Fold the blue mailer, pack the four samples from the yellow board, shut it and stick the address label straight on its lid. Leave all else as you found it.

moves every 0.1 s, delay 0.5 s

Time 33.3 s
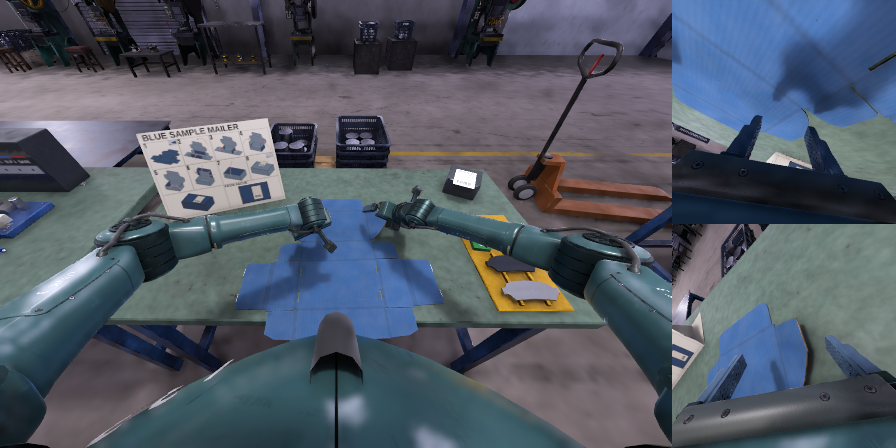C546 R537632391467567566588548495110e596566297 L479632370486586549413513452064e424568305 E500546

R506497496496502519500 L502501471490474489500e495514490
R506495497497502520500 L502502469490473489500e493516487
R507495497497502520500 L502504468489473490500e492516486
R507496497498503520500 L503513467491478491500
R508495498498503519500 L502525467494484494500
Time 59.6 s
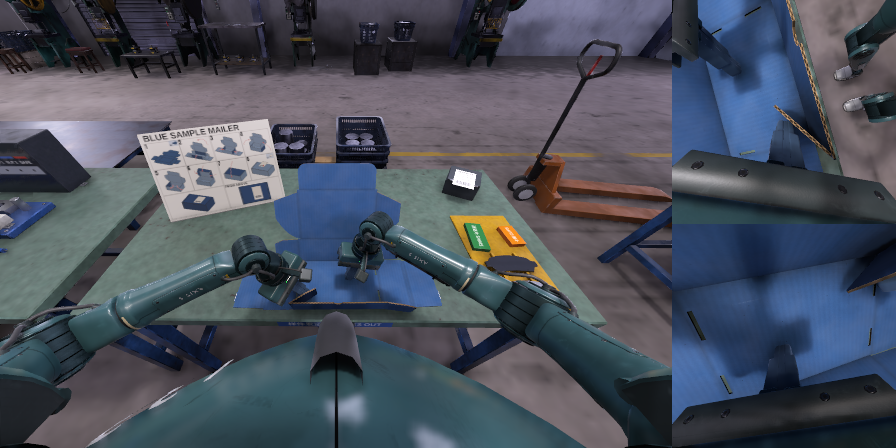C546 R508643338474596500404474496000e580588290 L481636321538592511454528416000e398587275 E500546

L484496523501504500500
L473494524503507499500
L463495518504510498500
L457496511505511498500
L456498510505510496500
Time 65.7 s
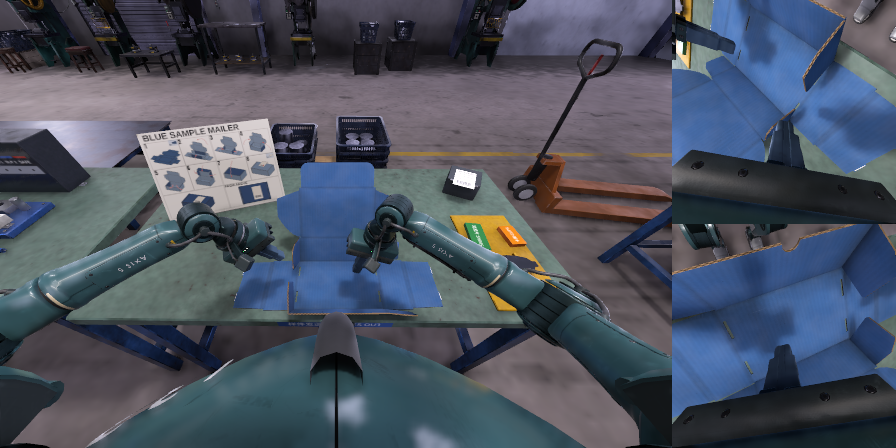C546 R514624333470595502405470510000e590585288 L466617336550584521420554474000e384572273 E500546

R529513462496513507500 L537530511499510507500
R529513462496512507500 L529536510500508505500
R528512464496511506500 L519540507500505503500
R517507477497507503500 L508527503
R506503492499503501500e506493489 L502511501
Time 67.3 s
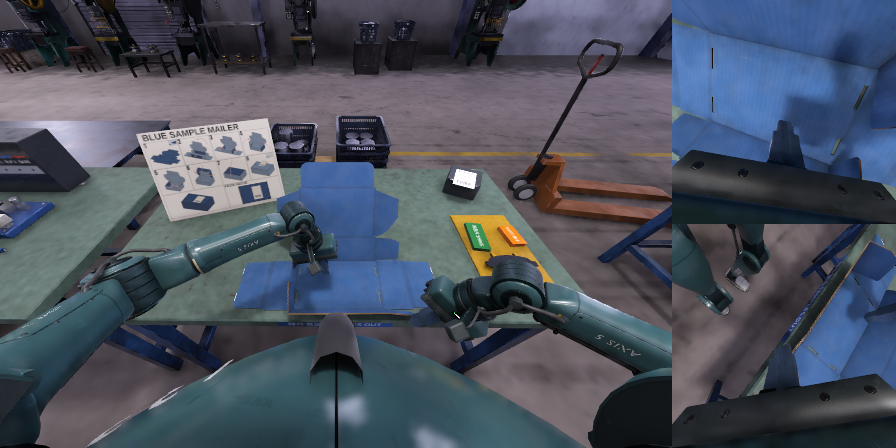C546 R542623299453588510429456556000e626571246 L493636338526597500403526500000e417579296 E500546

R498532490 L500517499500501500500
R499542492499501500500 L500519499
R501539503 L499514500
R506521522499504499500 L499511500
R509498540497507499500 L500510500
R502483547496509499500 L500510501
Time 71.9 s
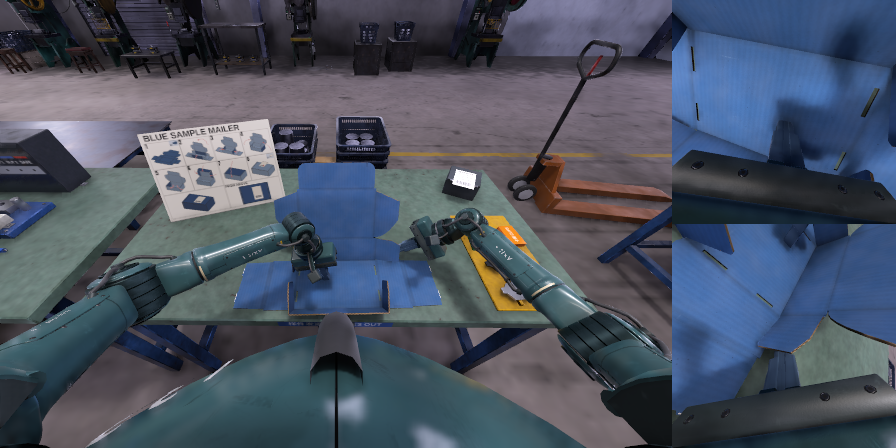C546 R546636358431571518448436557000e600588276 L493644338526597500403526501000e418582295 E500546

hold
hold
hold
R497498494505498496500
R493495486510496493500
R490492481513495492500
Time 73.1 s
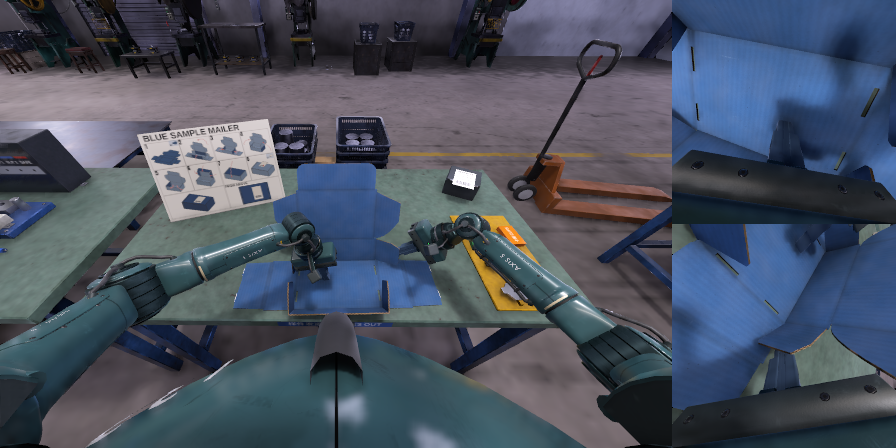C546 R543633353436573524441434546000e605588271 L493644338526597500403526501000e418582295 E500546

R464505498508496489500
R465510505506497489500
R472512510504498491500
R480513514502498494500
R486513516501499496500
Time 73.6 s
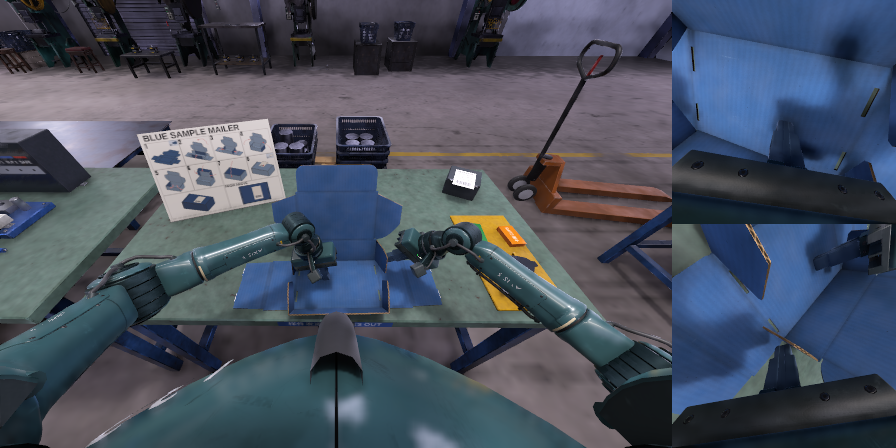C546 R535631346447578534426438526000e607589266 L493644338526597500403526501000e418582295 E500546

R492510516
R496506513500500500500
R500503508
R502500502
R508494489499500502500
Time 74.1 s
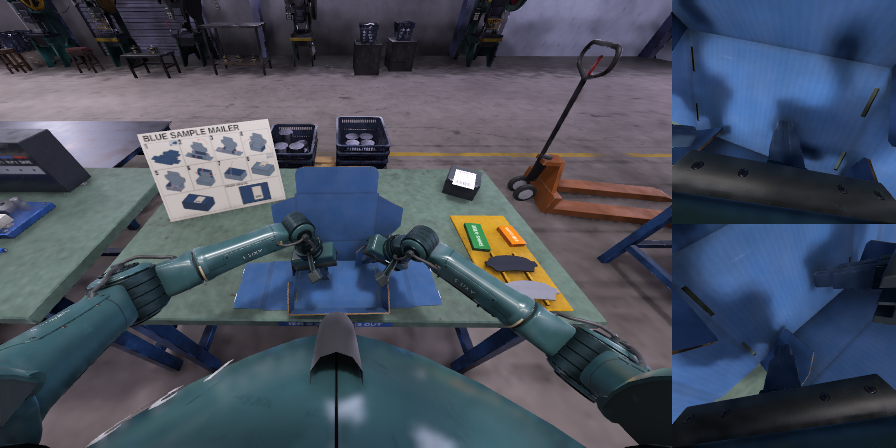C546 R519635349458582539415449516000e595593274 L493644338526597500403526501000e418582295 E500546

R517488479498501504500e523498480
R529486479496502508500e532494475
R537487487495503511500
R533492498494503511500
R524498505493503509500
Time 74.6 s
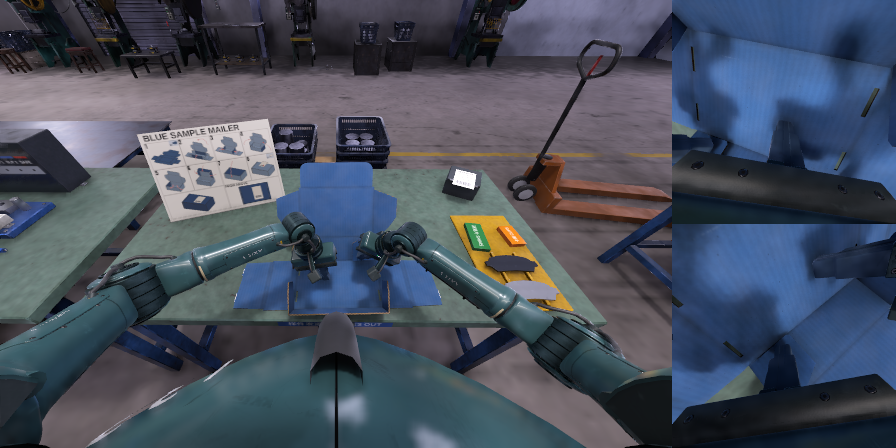C546 R517637353459582539415450515000e591594277 L493644338526597500403526501000e418582295 E500546

R518501507492503508500
R519501505493503507500
R529496492495501502500
R537492479497497496500
R537495479497493490500
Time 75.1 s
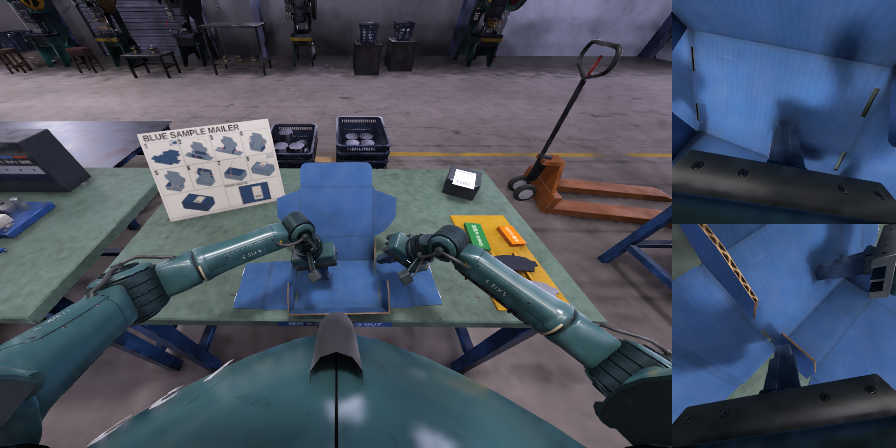C546 R531630345449578536423440522000e605589267 L493643338526597500403526501000e418582295 E500546

R531503486495491486500
R527507491494490484500
R527508492494489483500
R527508493495489484500
R527507493495489484500
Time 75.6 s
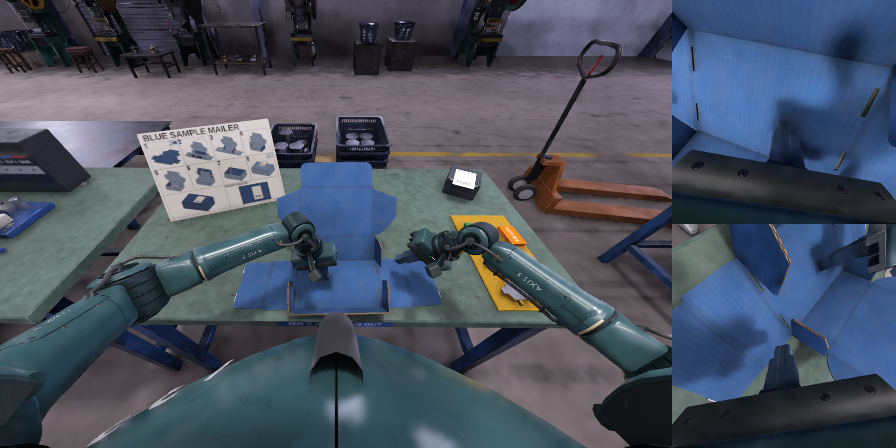C546 R545628343445578529427438529000e614583262 L493643338526597500403526501000e418582295 E500546

R527507493495489484500
R527506493495489484500
R527506493494490484500
R525506494495491484500
R516504497497494490500
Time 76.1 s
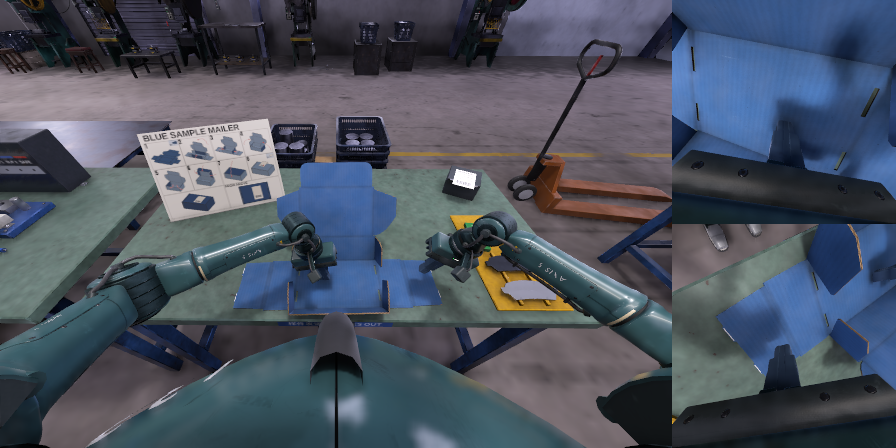C546 R560630336465593514409463518000e618576265 L493643338526597500403526501000e418582295 E500546

hold
hold
hold
R503509507499499500500
R505517512499498499500
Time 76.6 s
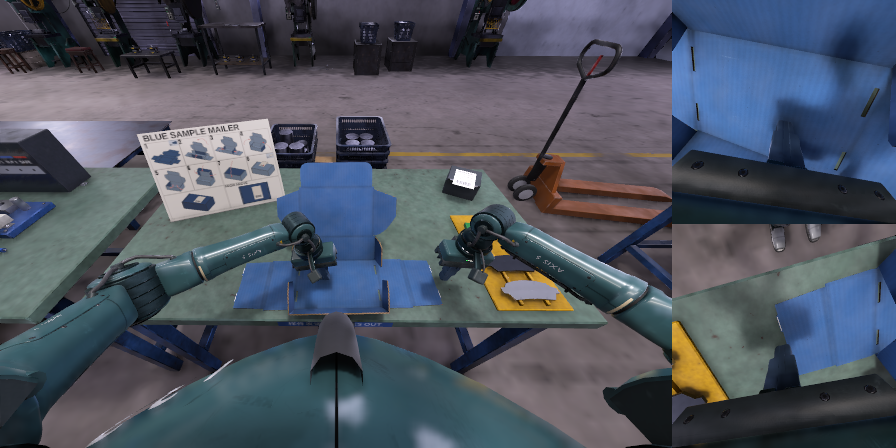C546 R573633332492600502400492502000e619573268 L493643338526597500403526501000e418582295 E500546

R503523510500499497500
R500524505500500495500
R499521502500500496500
R498515501
R496509501
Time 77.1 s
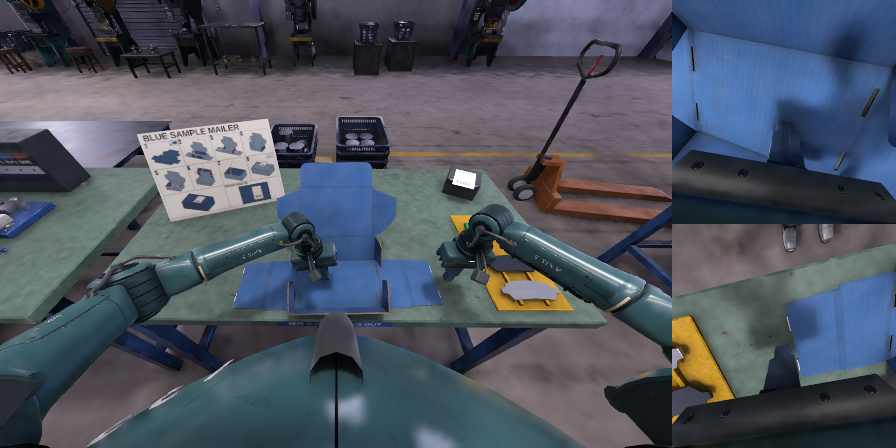C546 R576635333495600500400495500000e618573269 L493643338526597500403526501000e418582295 E500546

R493506501
R490506500
R488505500e494507500
R488501500
R490494500
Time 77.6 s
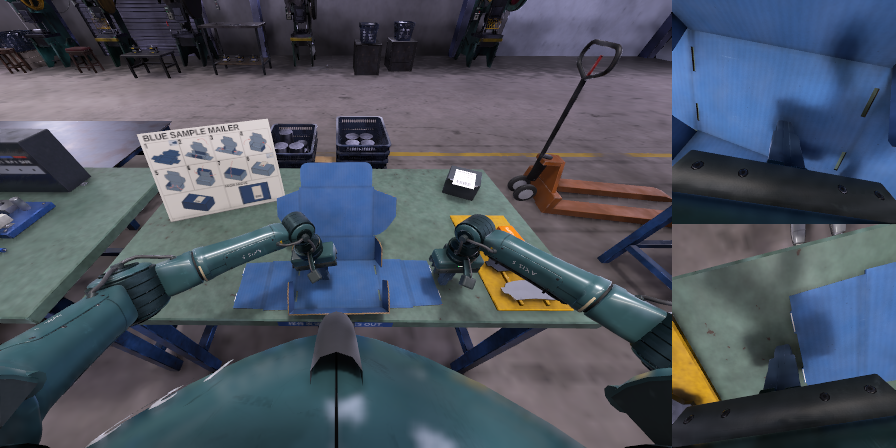C546 R576644335500600500400500498000e614577272 L493643338526597500403526501000e418582295 E500546

R494486501
R491481501
R487480501
R483480501
R479483501
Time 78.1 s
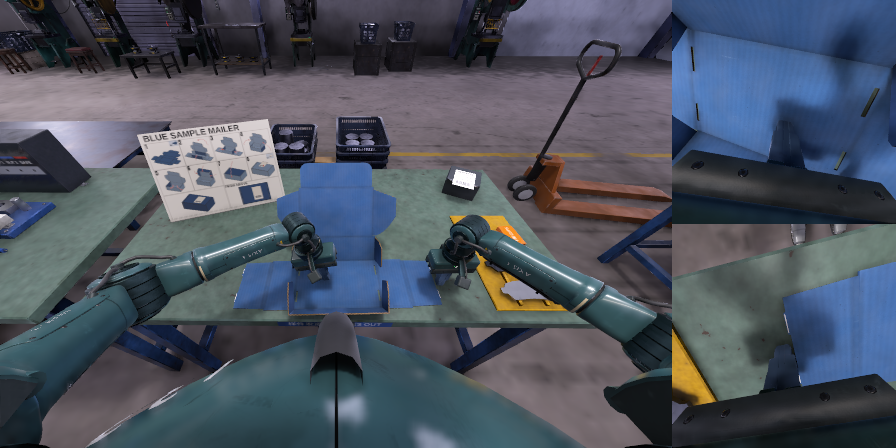C546 R573644335501600500400501498000e612579272 L493644338526597500403526501000e418582295 E500546

R477487501
R477492501
R480497501500499503500
R496504501500499506500
R514510501500499510500
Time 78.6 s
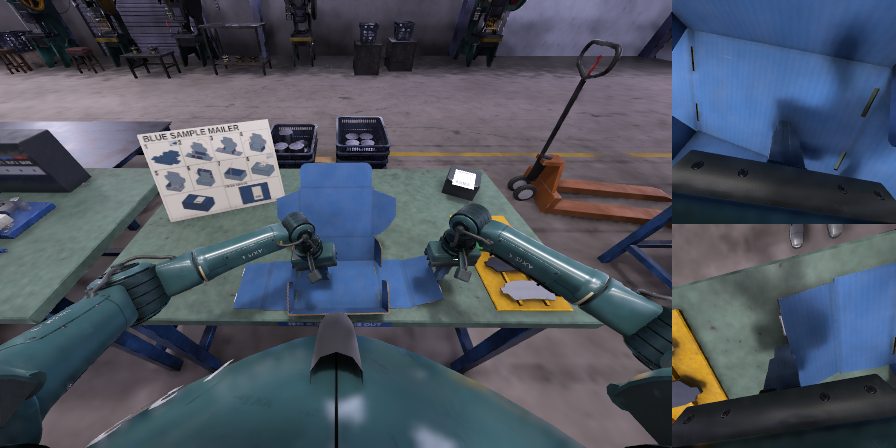C546 R570635335502600500400502499000e613576274 L493644338526597500403526501000e418582295 E500546

R529519501500500512500
R530526501500500512500
R522526502500500509500
R513521502500500506500
R505513502500500503500
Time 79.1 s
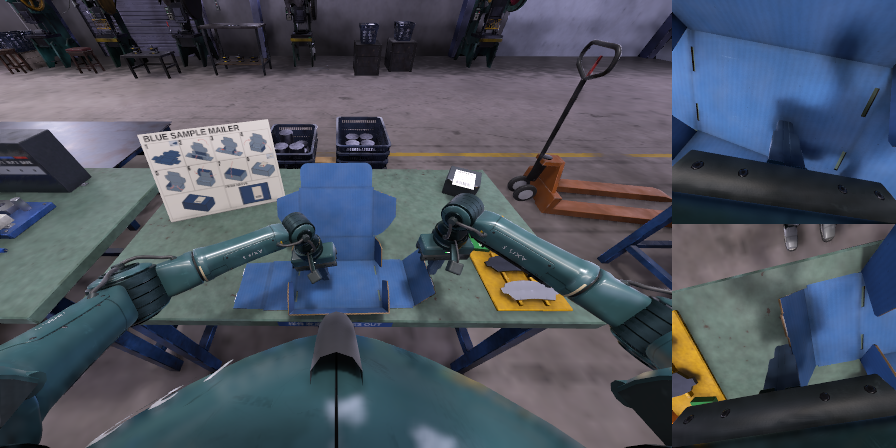C546 R564630335499600500400499498000e612576276 L493644338526597501403526501000e418582295 E500546

R502505501
hold
hold
L500490497499498500500e497500499
L499469495498496501540e493494502
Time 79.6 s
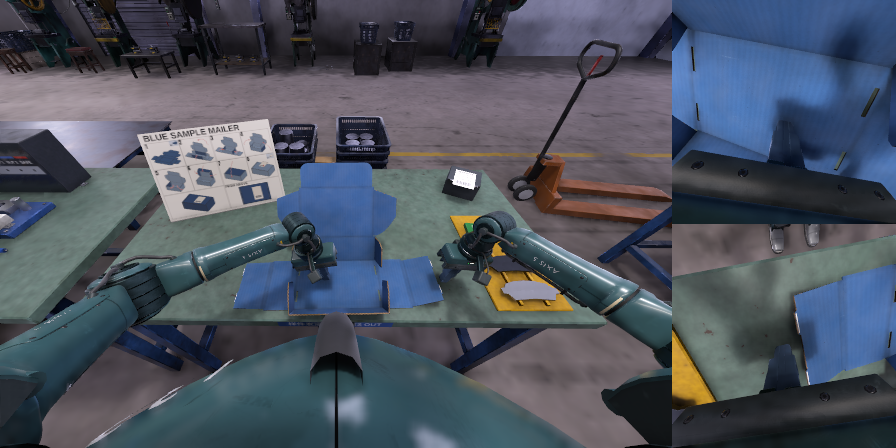C546 R576641335482598500402482498000e617575268 L493644338526597500403526501000e418582295 E500546

L497459495498490501540
L493464494497484502540
L491474494496481503540
L491480495496481503540
L492483494496481503540
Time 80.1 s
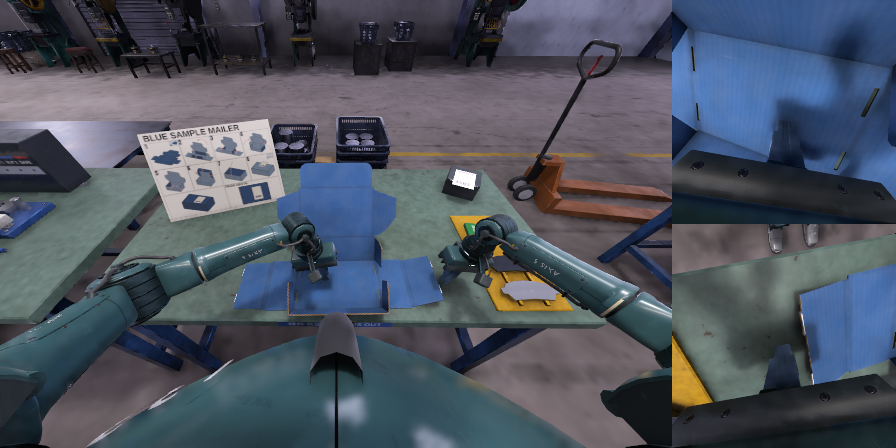C546 R576642334481598500402481498000e617575267 L493643337525597500403525500000e418582295 E500546

L492483494496481503540
L492483494496481503540
L492485495496481503540
L491487496496481503540
L490490497497481503540
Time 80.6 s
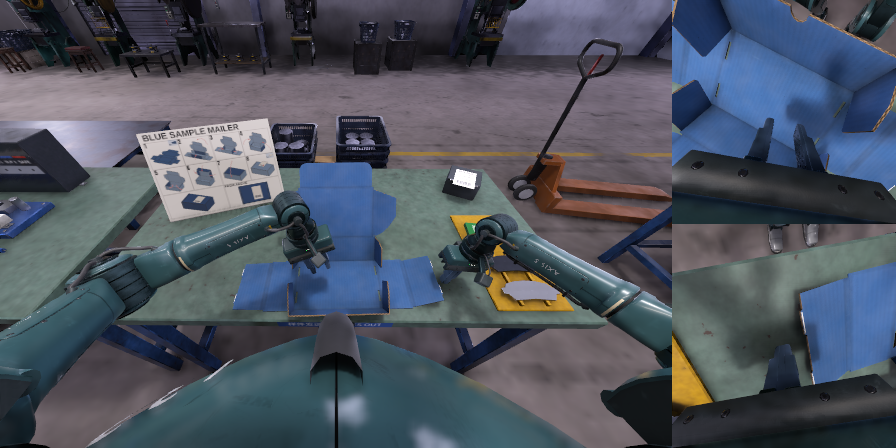C546 R576642334481598500402481498000e617575267 L490626334522598501406521473033e413577296 E500546

L490493498497481503500
L490495499497480503500
L489497500498480503500e499504497
L489499501498481503500
L489500502498481503500
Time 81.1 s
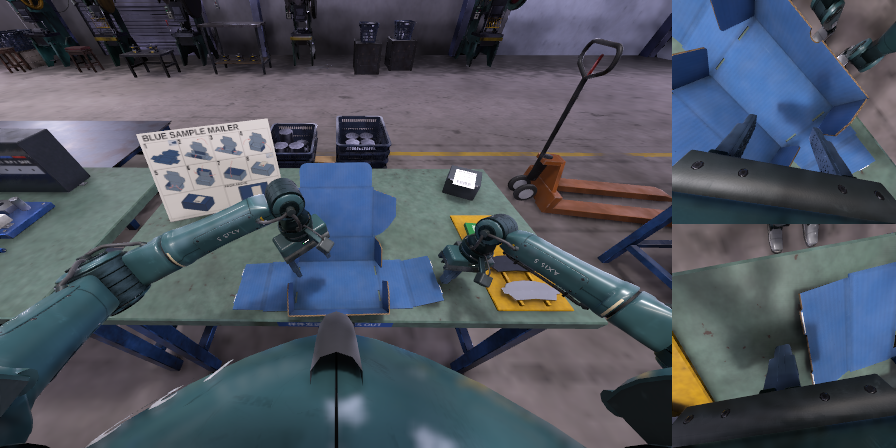C546 R576642334481598500402481498000e617575267 L485617331516599501421513441078e412576296 E500546

L488501502498480503500
L488501502499480503500
L488501502499481503500e493493501
L489502503499481503500e494491502
L489503503498481503500
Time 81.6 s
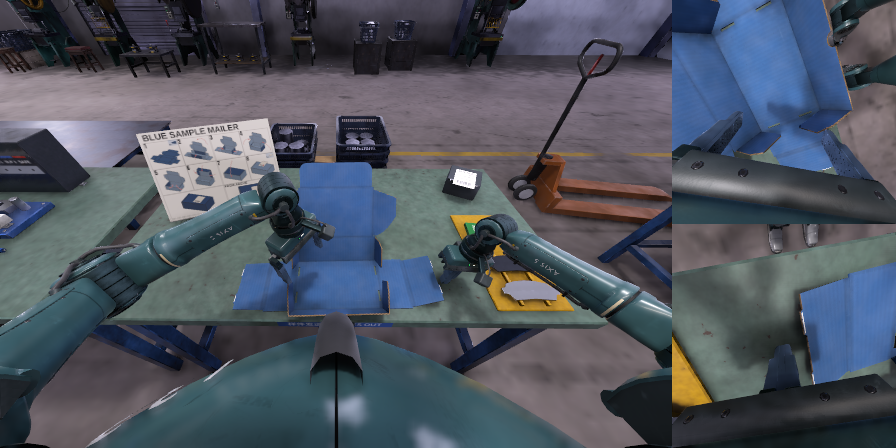C546 R576642334481598500402481498000e617575267 L480614331510599501446507416109e411576295 E500546

L489506502498482503500
L490509502499483502500
L494507501500490501500
hold
L500501500500500500500
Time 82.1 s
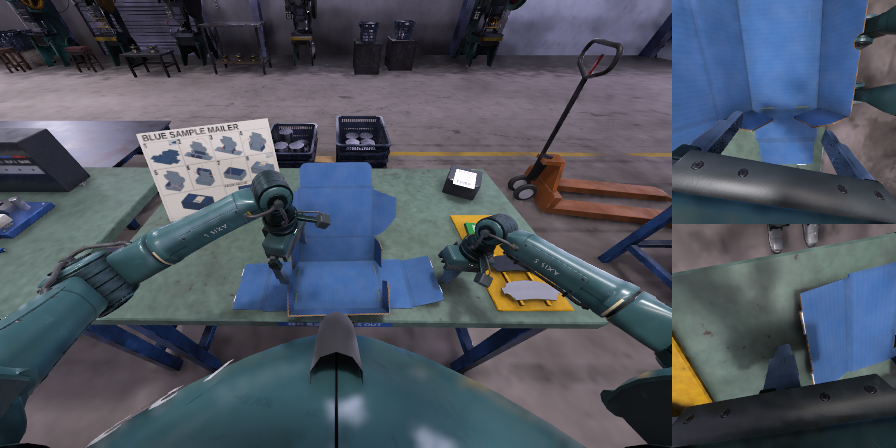C546 R576642334481598500402481498000e617575267 L474615332504600501478502402109e408574295 E500546

hold
L500501500
L501505499
L502511498
L501512498
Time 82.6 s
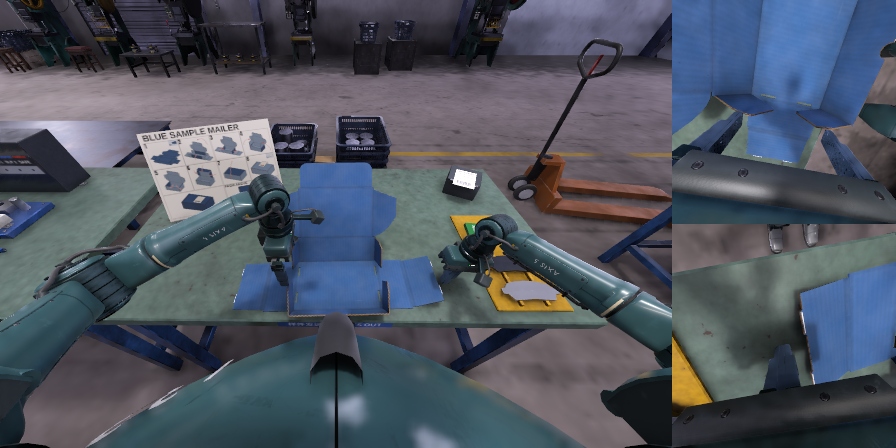C546 R576642334481598500402481498000e617575267 L470618333500600500501500400109e407576293 E500546

L500510500
L500506499500499500500
L500505497499499500486
L500505497
R499501500500500501500 L500505499499500501478
R498504500500500503500 L500505499
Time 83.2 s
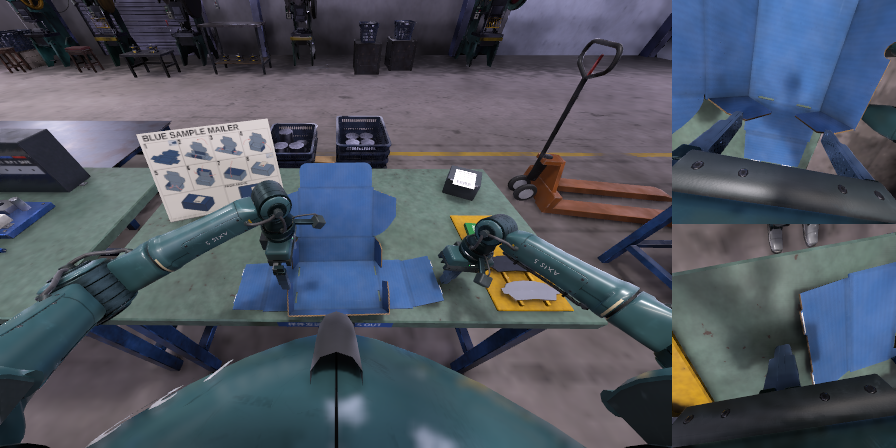C546 R576642334481598500402481498000e617575267 L470621332500600500501500400109e407577293 E500546

R496509500500500506500 L500505499500500500483
R488514500500500508500 L500505499
R481512499499500509500 L500505500500500500484
R476500499e494509501 L500505500
R470483499499499505500 L500505501501501500500
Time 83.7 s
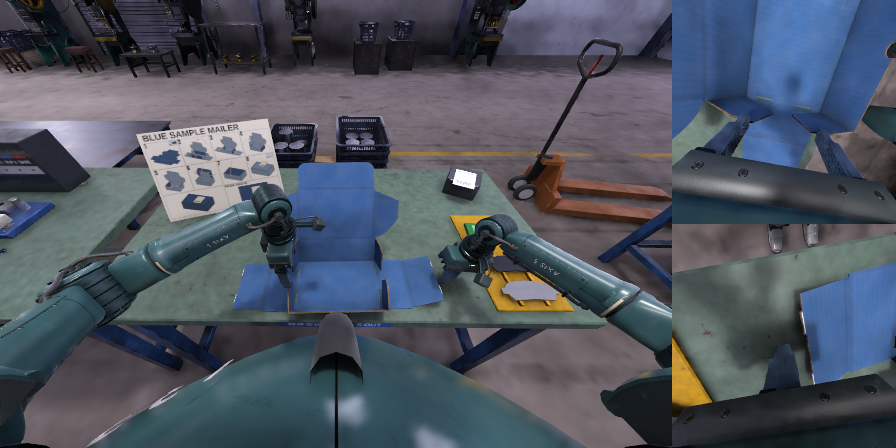C546 R576642334481598500402481498000e617575267 L470623332500600500502500400086e408577292 E500546

R472466500
R474456500 L499504499500500500500
R472459499
R473466500500500500500
R483480501
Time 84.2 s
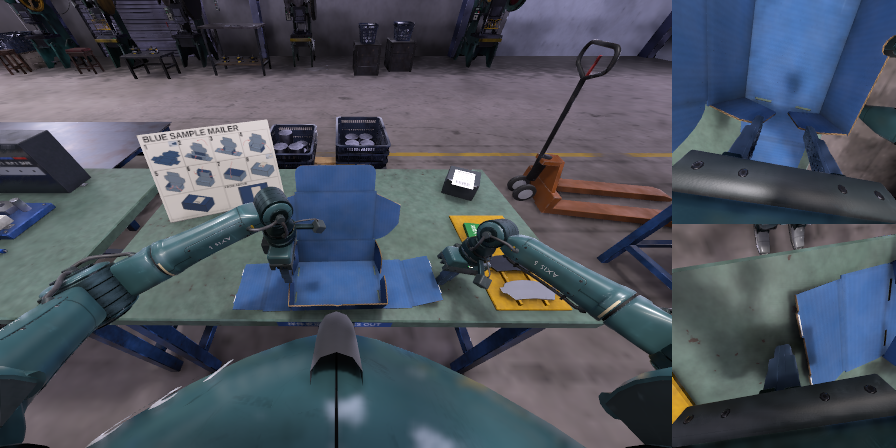C546 R571644335471596499404471498000e616578267 L470624332500600500502500400056e407578293 E500546

R494493501
hold
hold
hold
hold
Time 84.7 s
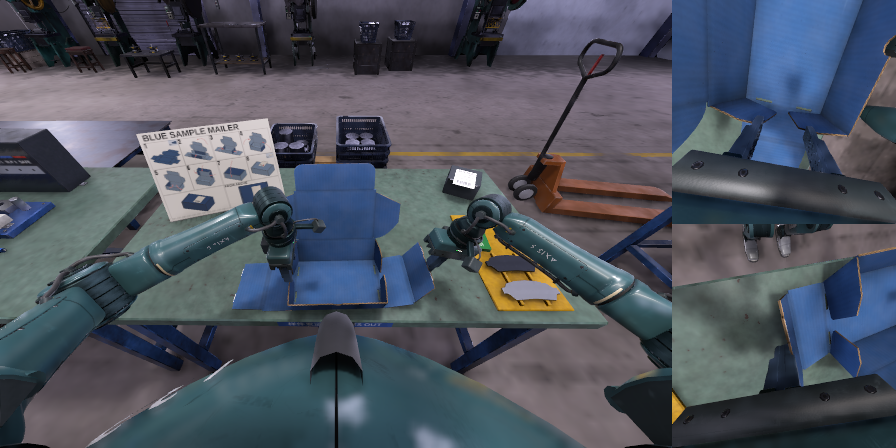C546 R558625334469595500405469498000e615575271 L470624332500600501501501400056e407578292 E500546

R485489501505501498500
R471477502510502496500
R463474502512502496500
R464479503512502495511 L499505499500500500488
R466485503512502494500e480509517 L500506500501500500500
R469490504512502492522 L499508501503500500480
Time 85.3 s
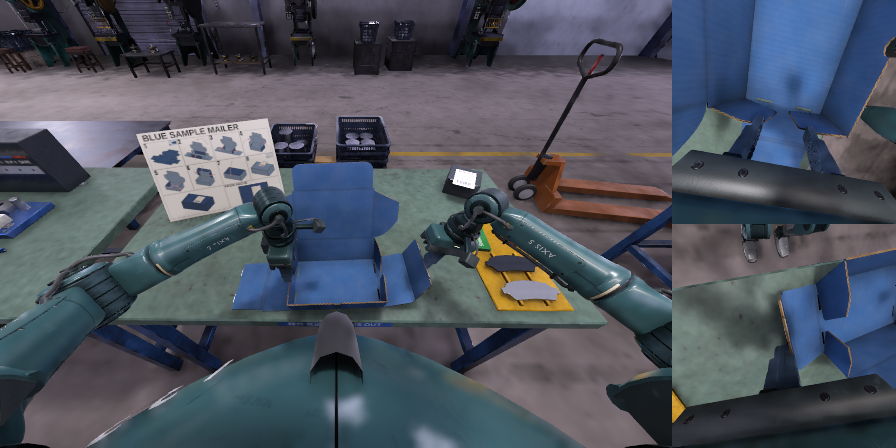C546 R556623334470595500405470498000e615575272 L470624332500600501501501400056e407578292 E500546

R474497503511502492500 L499508501504500500500
R481501503510502493500 L499507500505500500487
R490503502 L500508499504500501500
R496502501502500499506 L500508499503500501493
R496503501501500499500 L500509499502500500500
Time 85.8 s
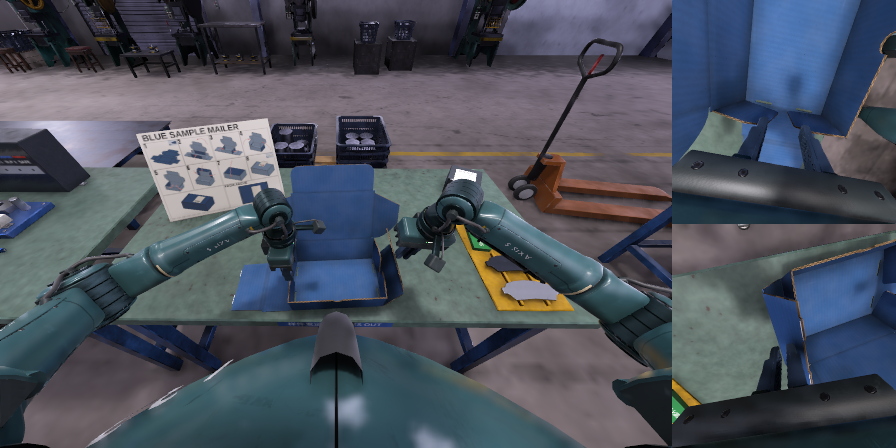C546 R538611335479595522402480496013e609577279 L470625332500600502502502400039e407578292 E500546

R492506502502500497516 L499508499
R489512503506501495500
R488517504509502493524
R489521504507502493500
R493524504503501494513
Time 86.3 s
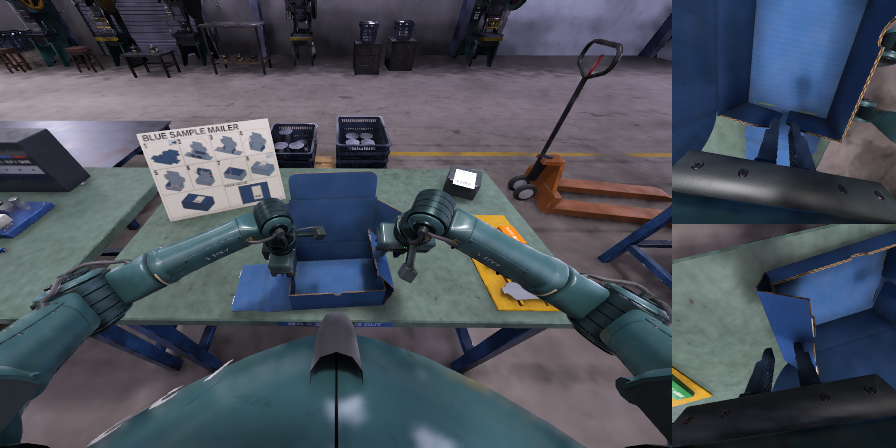C546 R531611336488594533401488496028e602579284 L470627332500600510502510400015e406579290 E500546

R498525503
R500524502499501499494
R501524501e498508492
R503524501500500499483e499508491 L499508500500500501500
R505524501
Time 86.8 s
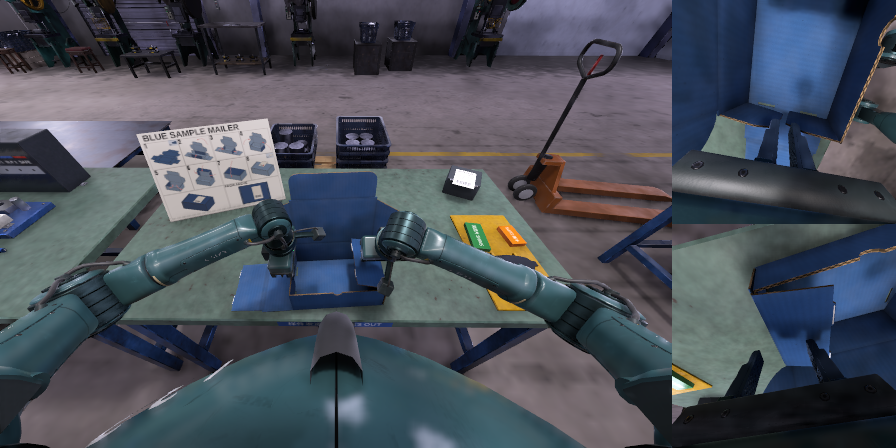C546 R526619337498590543400498498064e596583286 L470627332501599510502510401014e405579290 E500546

R507522501500500500480
R508519503503500500500
R509516506507500499480
R510514508509500499500e511493499 L499508500
R512511509509501499476e513484507
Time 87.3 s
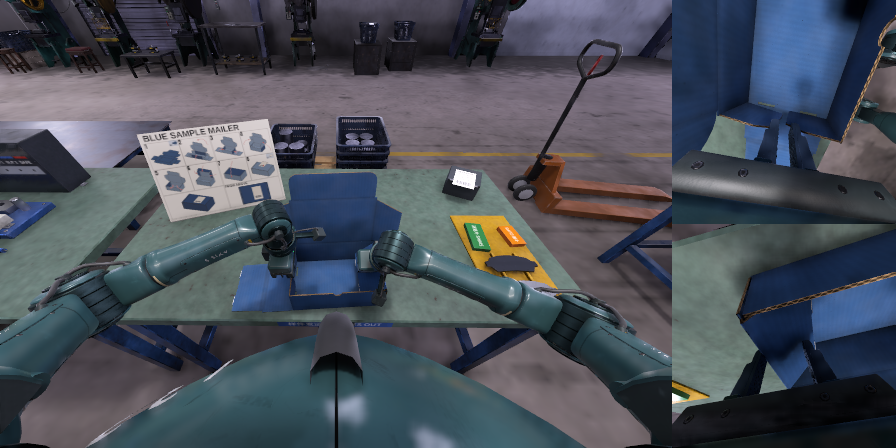C546 R526631338499590543400500498047e594587283 L470627332500599510502510401015e406579290 E500546

R511508508e509486507
R499500500499500500500e498503498 L500502501500500500500
R498500500
hold
R500500501499502499500
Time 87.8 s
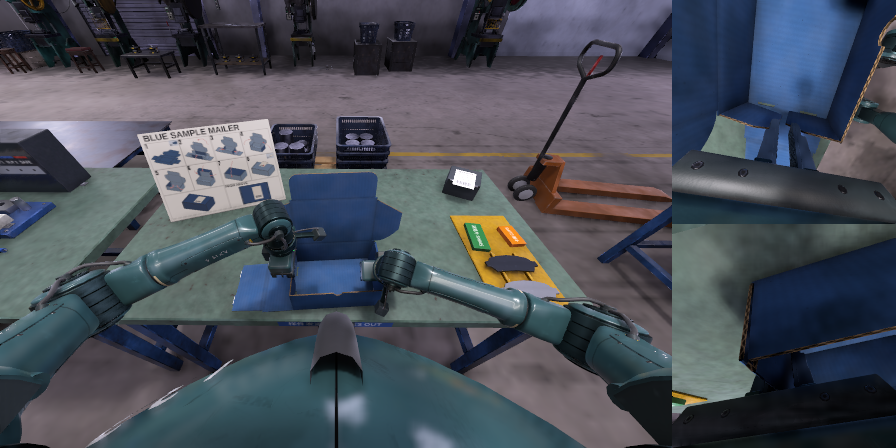C546 R528637340498585552400499497016e597587280 L471627333500599511502511401015e406579290 E500546

hold
hold
hold
hold
R501503504500502499500
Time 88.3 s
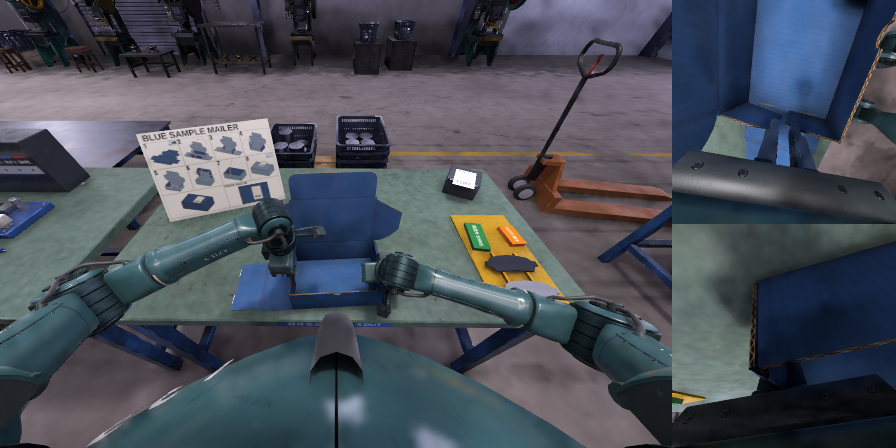C546 R528638339496585553400498496009e599586280 L470627332501599510502510401015e406579290 E500546

R502505507501501498500
R502508507
R503510505502502498500e497499504
R503513503e497499504
R503515503e497500503
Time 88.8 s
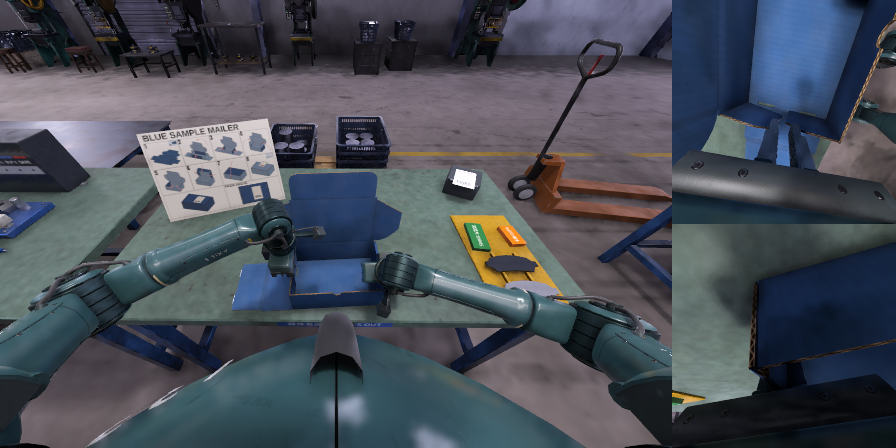C546 R528638339496585553400498495008e599586280 L470627333501599511502511401015e406579290 E500546

hold
hold
R504516503500503498507
R503517503 L500501500
L500491498
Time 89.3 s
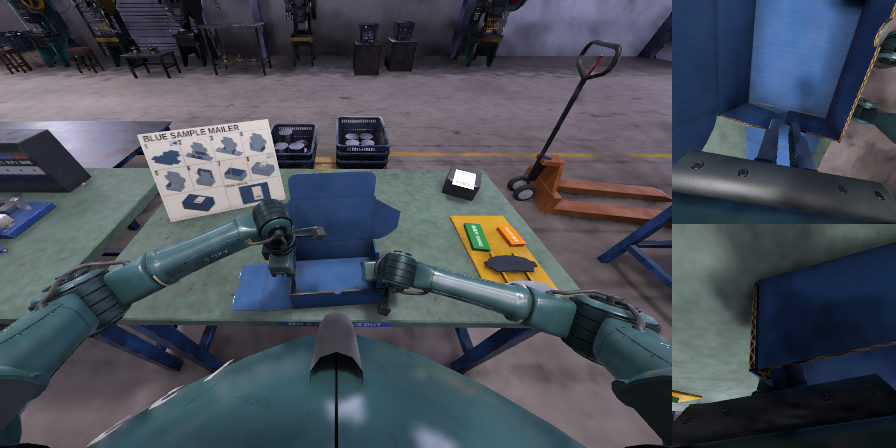C546 R528638341496584553400499494009e599584282 L470627333500599511502511401014e406579290 E500546

L498481496499503500497
L486479496497514501500
L474486495494526502500
L466492495494533503497
L464496495495535502500
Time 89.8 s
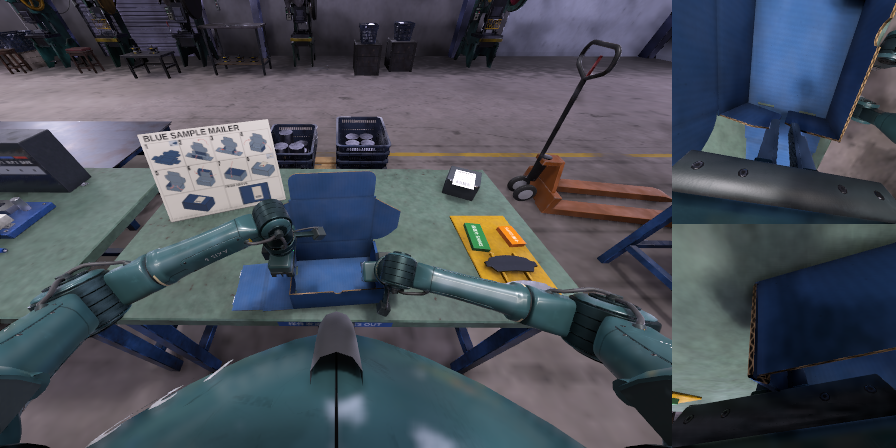C546 R528639341496585553400499494010e599583283 L470627333500599511502511401015e406579290 E500546

L464502497496535502497
L465509499497535501500
L464516501499535500500
L464520502500535499500
L464523503501535499500
